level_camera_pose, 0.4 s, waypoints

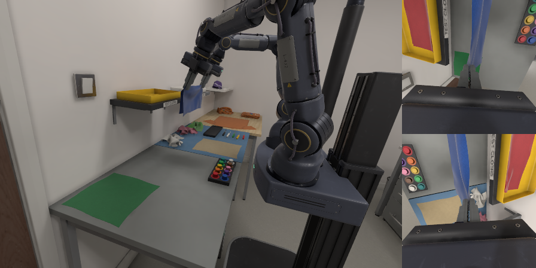R 12 53 989, -37 92 12, -88 -39 29, 2. L -54 53 790, -37 92 12, 88 38 -29, 2. Base. Camera 480, 3 31 95, 100 -8 0
R503513497463592512412461529002 L486513448463592512588538471002 B500500500

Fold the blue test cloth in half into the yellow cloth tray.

R494495502448584517420446526003 L477496452449584516580553473001 B501500500
